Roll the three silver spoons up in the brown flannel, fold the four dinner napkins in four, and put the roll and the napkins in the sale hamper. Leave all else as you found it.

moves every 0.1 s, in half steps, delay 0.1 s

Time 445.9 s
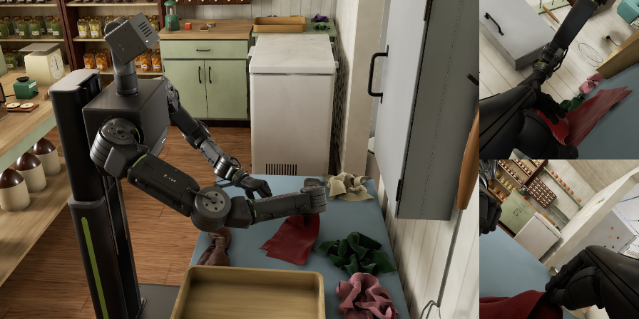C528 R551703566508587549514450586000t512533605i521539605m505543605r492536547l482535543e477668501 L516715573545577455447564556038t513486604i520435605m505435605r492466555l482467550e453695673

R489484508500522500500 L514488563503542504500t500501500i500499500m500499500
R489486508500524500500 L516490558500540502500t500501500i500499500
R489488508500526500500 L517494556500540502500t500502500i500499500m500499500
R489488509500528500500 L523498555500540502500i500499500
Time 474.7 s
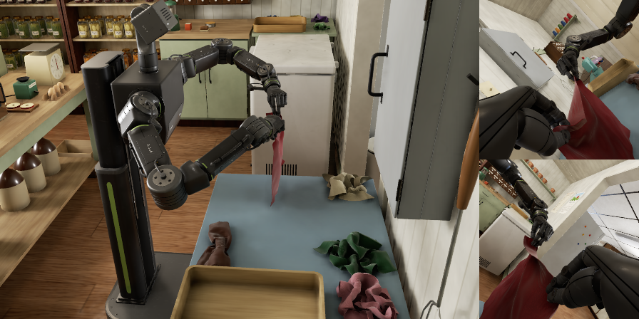C528 R525662594523584550536445576000t512533605i519538604m507542606r492536547l482535542e449659514 L531666648510584446485555582000t513466603i519455605m505454603r491464547l482465543e479632748

R557538490494502503500 L553538489
R565542491492502503500 L561542490506500501500
R567544491492504503500 L563542490508500501500
R566546493492504503500 L561544490508498501500
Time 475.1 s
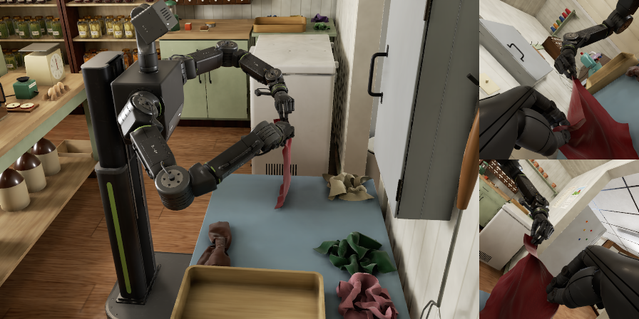C528 R533668593523585547537448577000t512533605i519538604m506542606r492536547l482535542e455662518 L538672647509585448485552584000t513466603i519455605m505454603r491464547l482465543e485634744

R564546494492504503500 L559544492508498499500
R562546494492504503500 L558544492508498499500
R562546496492504503500 L556544495508498501500
R560548496492504503500 L556546497508498501500
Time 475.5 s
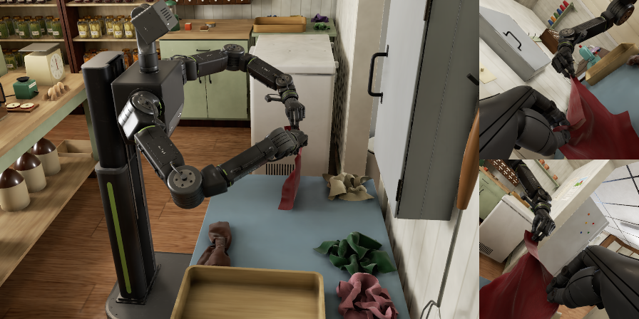C528 R543675591521587543539452578000t512533605i519538604m507542606r492536547l482535542e461664523 L548679646509587452484549586000t513466603i519455605m505454603r491464547l482465543e491637737

R560548498492504503500 L556546497508496501500
R558548498492504503500e541502539 L554546497508496501500
R554548499492504503500 L552544495508498501500
R554548499492504503500 L552546495508498501500
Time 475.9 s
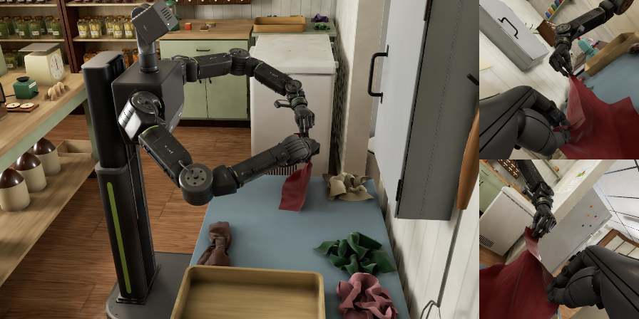C528 R553683591520589540542455579000t512533605i519538604m507542606r492536547l482535542e468666529 L557687645508589456483545588000t513466603i519455605m505454603r491464547l482465543e496640731

R554550497492504503500 L552548495508498501500
R556552497492506503500 L552552497508498501500
R556554497492506503500 L552554497510498501500
R556556499492506503500 L552554497
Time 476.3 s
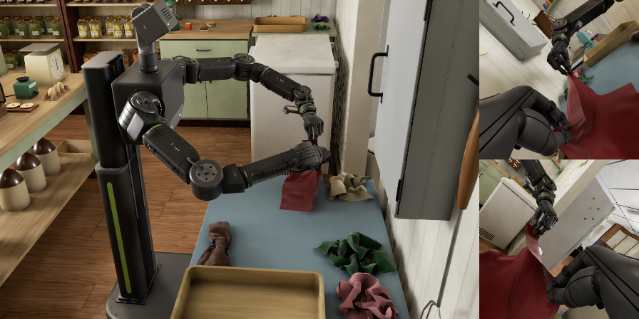C528 R562690590519591536544459580000t512533605i519538604m507542606r492536547l482535542e474666536 L565694645508591460482541589000t513466603i519455605m505454603r491464547l482465543e501644723

R554554499492506503500 L552552495508498499500
R548552500492506501500 L546548496508496499500
R542546499492504501500 L542544497508496499500
R534538498494504501500 L532536498
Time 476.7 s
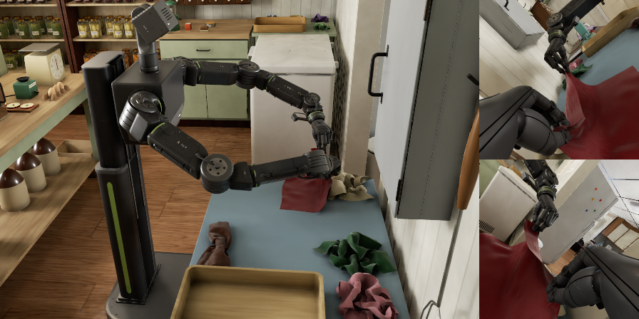C528 R570699590518593532547463580000t512533605i519538604m507542606r492536547l482535542e480666545 L574703644507593463481537591000t513466603i519455605m505454603r491464547l482465543e505649713

R524530499 L524528497504498501500
R514518500496502501500 L514518498
L506510499502500500500
L500502500
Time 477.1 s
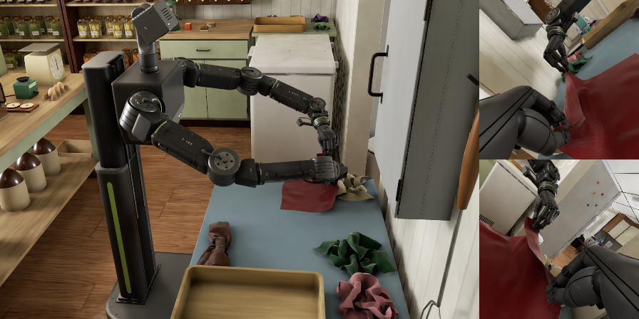C528 R575705590518594530549465580000t512533605i519538604m507542606r492536547l482535542e485665552 L579708644507594466479535591000t513466603i519455605m505454603r491464547l482465543e507652705

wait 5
R496496501
L496496501
hold
hold
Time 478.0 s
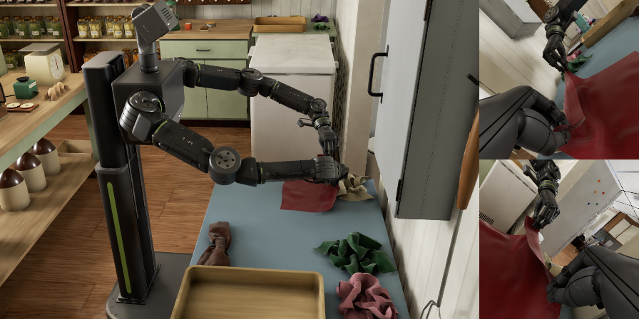C528 R576705590518594529549466580000t512533605i519538604m507542606r492536547l482535542e485665552 L579708644508594466480534592000t513466603i519455605m505454603r491464547l482465543e507652704

hold
R496490501
R496482503
R496472503
R497468504 L496496501
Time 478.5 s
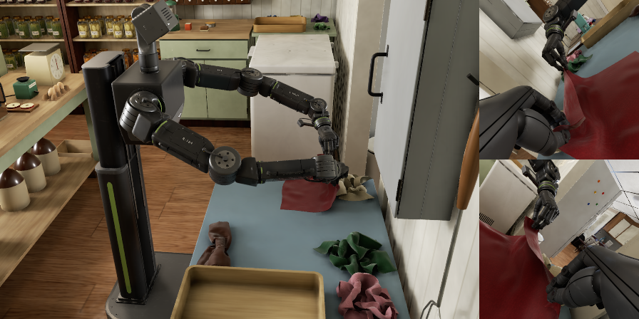C528 R576704590518594529549466580000t512533605i519538604m507542606r492536547l482535542e485665552 L579708644508594466480534592000t513466603i519455605m505454603r491464547l482465543e507652704

R497468504
R496474503502500502500 L494496499
R488484504 L488498500
R480494503500498502500 L482498500500502500500
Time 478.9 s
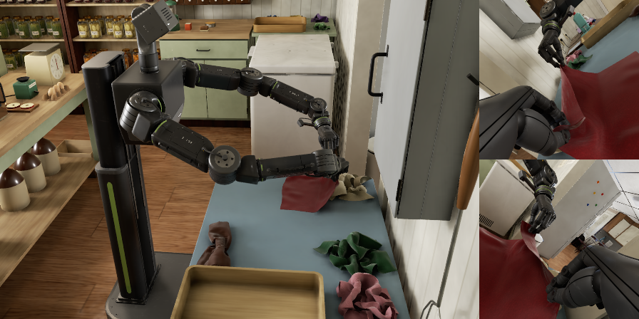C528 R576699590518594529549466580000t512533605i519538604m507542606r492536547l482535542e485663551 L579708644508594466480534592000t513466603i519455605m505454603r491464547l482465543e507652704

R464502505500494500500 L470500504498504500500
R452508506498492500500e475516467 L462500505496506501500
R442514506498490500500e469518460 L454504506496508499500
R437516508498490500500 L452504506494508499500
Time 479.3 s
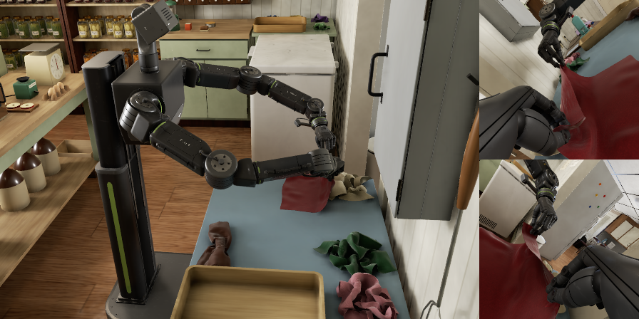C528 R571700591517594529547466582000t512533605i519538604m507542606r492536547l482535542e482665547 L575708644507594465481535592000t513466603i519455605m505454603r491464547l482465543e506652708

R433522509498490502500 L450508506494508499500
R433528509498490502500 L452512506494508501500
R431534509496490503500 L452520506496508501500
R428540507496490503500 L454526506496508501500
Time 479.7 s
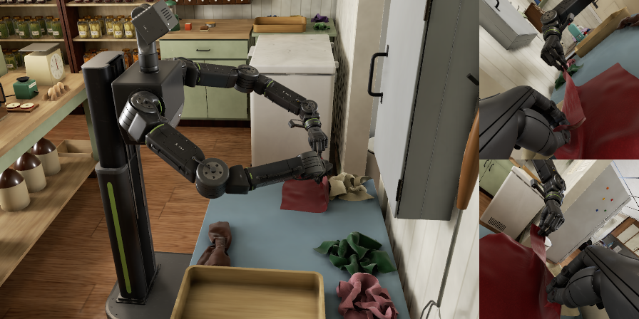C528 R562703592515595529543468584000t512533605i519538604m507542606r492536547l482535542e476668540 L568710645506592462485538591000t513466603i519455605m505454603r491464547l482465543e503652715

R431544509496490503500 L456530506496506499500
R435546509496490503500 L458530505496506499500
R442548508496492503500 L462532505496506501500
R448548507496492503500 L464532505
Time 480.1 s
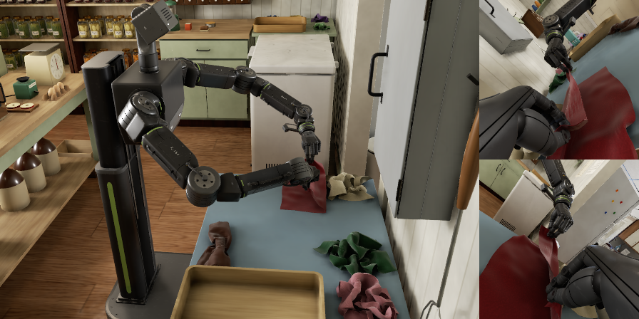C528 R551710593512595527539470587000t512533605i519538604m507542606r492536547l482535542e470672536 L562714646505592460489540591000t513466603i519455605m505454603r491464547l482465543e500655719

R452550506496494503500 L468534504496504501500
R456550506496494503500 L470534504
R464544505496496503500 L474530503
R472536504496496503500 L480524503
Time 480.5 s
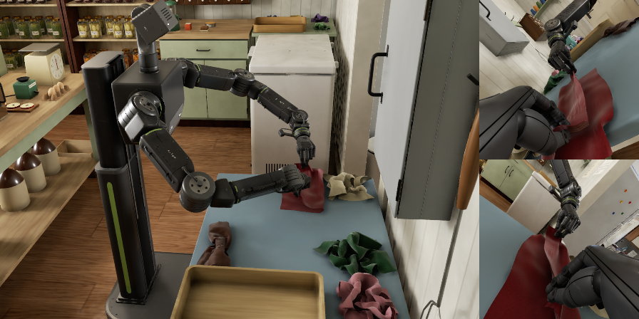C528 R544718594510596526537472589000t512534605i519538604m507542606r492536547l482535542e466675534 L557720647504591459490542590000t513466603i519455605m505454603r491464547l482465543e498658721

R482522502 L486516502500502500500
hold
hold
hold
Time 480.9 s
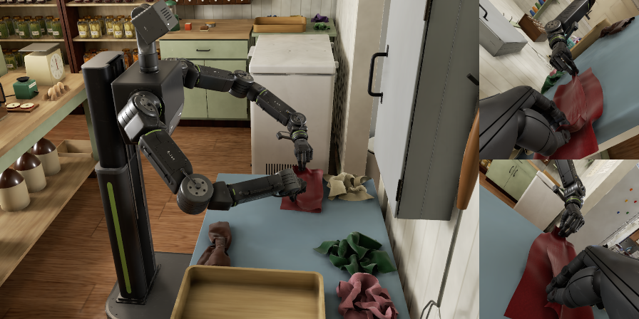C528 R542722594509596525536474590000t512534605i519538604m507543606r492536547l482535542e464677534 L555722647504591458491542590000t513466603i519455605m505454603r491464547l482465543e497660721

hold
hold
hold
R500498500
L500498498
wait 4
R488502502498498500500e499494494 L492500503
R476504503496496501500 L486502504498502498500
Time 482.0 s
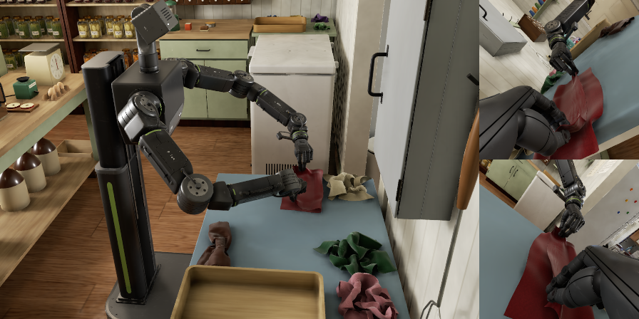C528 R542722594509597525536474590000t512534605i519538604m507543606r492536547l482535542e464677534 L555723647504591458491542590000t513466603i519455605m505454603r491464547l482465543e497660721

R469506506494494501500 L480504505498504498500
R465508507492492501500 L478504505498506498500
R467510506492492501500 L480504505500508500500
R472512506490492501500 L485504506500508500500
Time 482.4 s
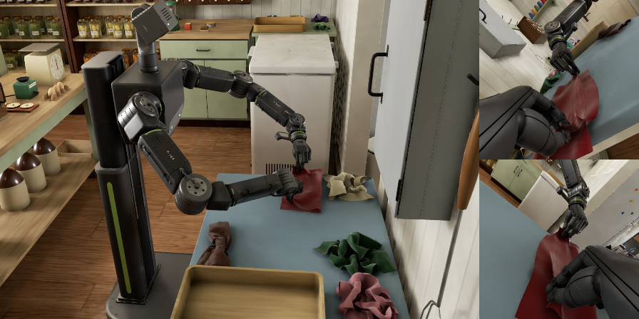C528 R538723595508597522534476591000t512534605i519538604m507543606r492536547l482535542e463676532 L553723647504590458493543590000t513466603i519455605m505454603r491464547l482465543e496661722

R478512505490492503500 L488504504500508500500
R484510502492494503500 L490504503500506500500
R490506501494496503500
hold
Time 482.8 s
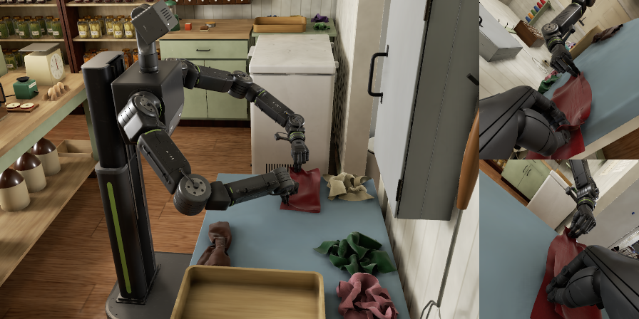C528 R535725595506598518530481593000t512534605i519538604m507543606r492536547l482535542e462676531 L551724648502590457496543590000t513466603i519455605m505454603r491464547l482465543e496661723

hold
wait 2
Rt502514495i499497499m498493497l500500501 Lt501495499i500504499
Rt502509497i500500499m498496498r500499502l501499503 Lt500496499i500503499m500501500
R496498501t501499499i502508501m499504499r500498506l501498506 Lt500499500i500501500m500500501r500501501l500500501
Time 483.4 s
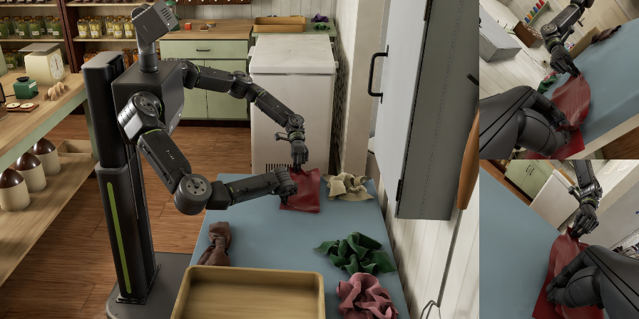C528 R534725595505598517529483594000t512534605i519538604m506543606r492536547l482535542e463676531 L551724648502591458497543590000t513466603i519455605m505454603r491464547l482465543e496662723

Rt501501499m500501499r500499505l501498506 L498496500t500503501i500497500m500497501r500503503l501503503
Rt501496499i501510501m500507499 Lt499509501i500492500m500493501r500502507l501502506
Rt501499500i501507502m500502500r500500502l500500502 L498496500500502500500t499506501i500495500m500496500
R498498498t501493500i500510501m500507500 Lt500510501i500491501m500492501
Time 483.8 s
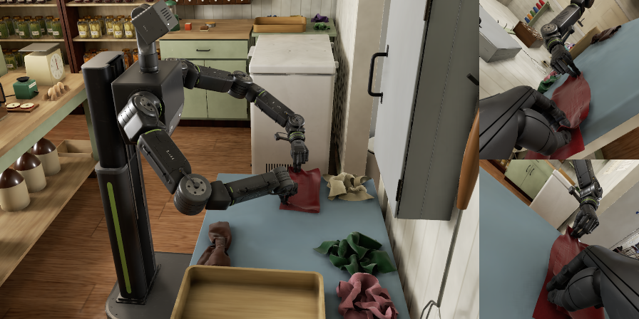C528 R534725596505598517529483594000t512533604i520543606m505546605r492534552l482533549e462676531 L551724648502591458497543590004t513468604i520452605m505451605r492466550l482467546e496661723

R497498496t500498500i500503499m500502500r500500502l500500501 Lt500504500i500497500m500497500r500500502
R497498494t500493500i500509500m500506500r500500502 L499498504500502500500t500506500i500494500m500494500l500500501
R497498492t500499500i500501499m500501500 L499500510498502500500t500502500i500498500m500498500r500500501
R495496491t500494500i500506499m500506500 L501500520496504501500t500504500i500495500m500496500
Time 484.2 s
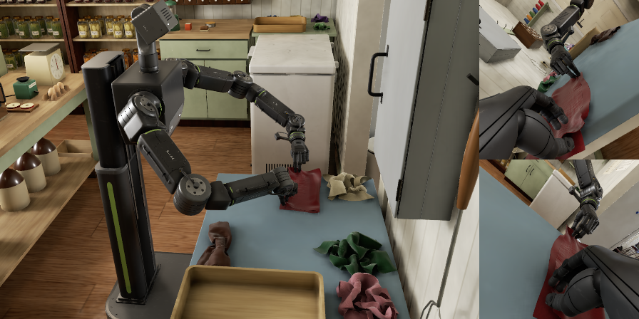C528 R534725595505598517529483594010t513528604i520550606m505551605r492534554l482533550e462676531 L551724648501591458498543590019t513476604i520445605m505445605r492466555l482467549e496661722

R494496489t500498500i500500499m500501500 L501500526494506499500i500497500
R494494489t500493500i500507500m500507500 L502500532494508499500t500504500i500496500m500496500
R497492490t500494500i500506500m500506500 L502500532492508499500i500498500
R497484494500502500500 L502500532490508501500t500503500i500498500m500497500
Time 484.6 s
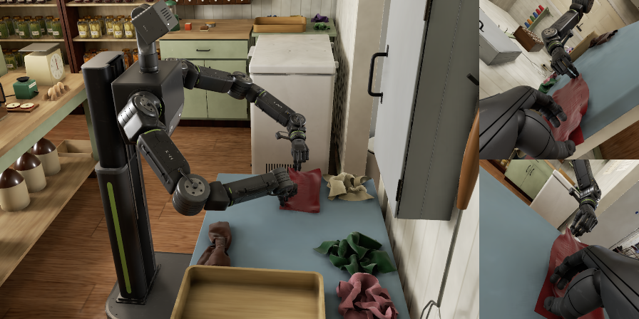C528 R534725594505598517529483594019t512524604i520555605m505555605r492534555l482533550e461675530 L552724651500589455500545589027t512480604i520441605m506441605r492466555l482467550e496662722

R499474496500504500500t500497500 L502500530488508502500t500503500i500498500m500498500
R502462498500506500500 L502500528486510502500t500503500i500497500m500498500
R502452498500508500500 L501500526484510500500t500503500m500498500
R502450500500510500500 L501498524484510500500i500498500m500498500
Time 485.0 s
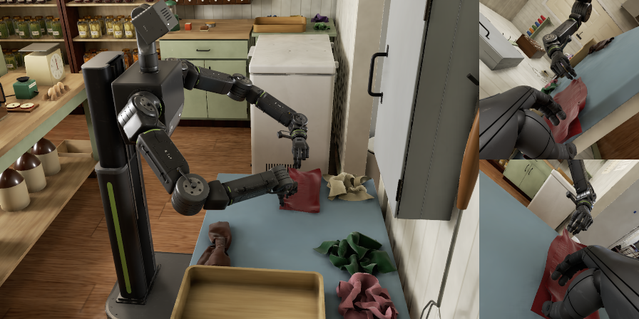C528 R534722593506598516531483593029t512518604i520560605m505561605r492534555l482533550e461674529 L552724656497587450504550587033t512484604i520438605m506438605r492466555l482467550e496664721

R502454500500510500500 L501498520486508500500
R500468500 Li500499500
R500480500 L497498506494502501500
hold
